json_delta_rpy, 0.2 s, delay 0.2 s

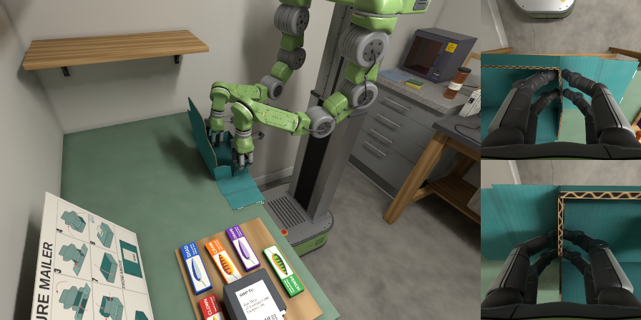R 488 -110 840, 16 0 -99, 0 100 0, 0, tips 17 -7 146, 18 6 145, -18 6 145, -18 -8 146. L 452 113 876, 0 -1 -100, 3 100 -1, 1, tips 18 7 147, 18 -10 147, -18 -7 146, -18 11 147. Base. Camera 831 803 1550, -37 -68 -64, -89 44 4

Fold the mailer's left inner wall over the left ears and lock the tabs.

{"right": {"position": {"x": 0.5, "y": 0.0, "z": 1.7}}, "left": {"grip": 0.00, "thumb": {"thumb_x": 0.0, "thumb_y": -4.8, "thumb_z": -2.2}, "index": {"index_x": 0.0, "index_y": 6.4, "index_z": -3.4}, "middle": {"middle_x": 0.0, "middle_y": 6.6, "middle_z": -3.8}, "ring": {"ring_x": 0.0, "ring_y": -6.8, "ring_z": -3.5}}}
